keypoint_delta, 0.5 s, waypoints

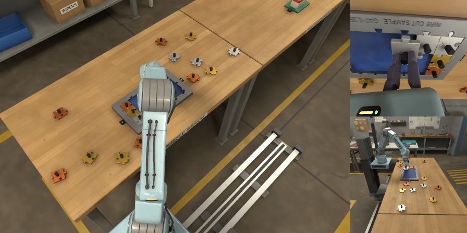R -83 992 723, 0 100 -1, -51 -1 -86, 13. Base. Camera 1060, 1 84 55, 100 -1 0

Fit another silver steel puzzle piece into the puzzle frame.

R502511500493500490507501512 B500500500
